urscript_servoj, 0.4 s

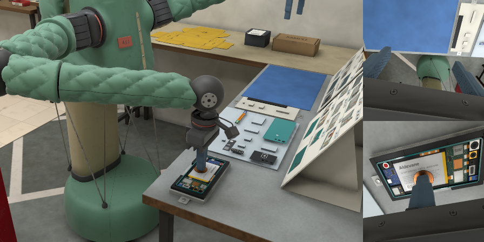R joints 101 60 -103 103 -86 85 32, 769 -391 34, -1 0 -100, 17 -99 0, 0. L joints 119 56 -95 106 -69 104 -128, 694 315 317, 0 0 -100, 0 -100 0, 110. Torso joints 489. Camera 1212 -1102 600, -52 72 -46, 80 60 3
servoj([1.7608, 1.0529, -1.8000, 1.7961, -1.4961, 1.4863, 0.5629]) # right
rq_move(255) # right
servoj([2.0787, 0.9855, -1.6518, 1.8585, -1.2056, 1.8135, -2.2348]) # left
rq_move(0) # left
set_torso([0.489])

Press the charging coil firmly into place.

servoj([1.7444, 1.0511, -1.8032, 1.7934, -1.5063, 1.4719, 0.5628]) # right
servoj([2.0775, 0.9839, -1.6524, 1.8558, -1.2060, 1.8134, -2.2361]) # left
